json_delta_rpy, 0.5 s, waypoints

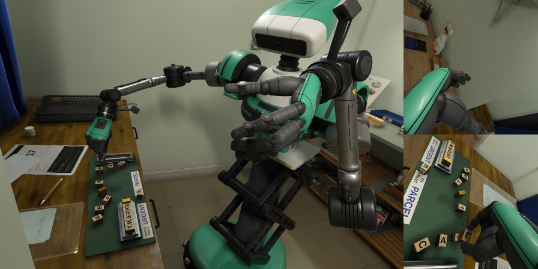R 561 -360 844, 6 -10 -99, 66 75 -4, 11, tips 15 28 124, 16 64 125, 6 45 62, -10 43 55, -22 42 51. L 569 236 1246, 72 -64 -26, -59 -77 25, 96, tips 15 12 123, 21 -106 124, 4 -106 125, -13 -107 122, -28 -104 102. Base. Camera 825 443 1364, -62 -65 -45, -76 64 12

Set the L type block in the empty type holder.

{"right": {"position": {"x": -24.6, "y": -72.4, "z": -12.9}, "rotation": {"roll": -2.9, "pitch": 11.3, "yaw": 19.7}, "grip": 0.00, "thumb": {"thumb_x": 0.9, "thumb_y": 12.7, "thumb_z": -3.8}, "index": {"index_x": 1.4, "index_y": -12.5, "index_z": -3.9}, "middle": {"middle_x": 0.0, "middle_y": 0.1, "middle_z": -0.1}, "ring": {"ring_x": -0.1, "ring_y": 0.3, "ring_z": -0.1}, "little": {"little_x": 0.7, "little_y": -1.0, "little_z": 0.8}}, "left": {"position": {"x": 0.2, "y": 0.2, "z": -0.1}, "rotation": {"roll": 0.0, "pitch": -0.1, "yaw": 0.2}}}
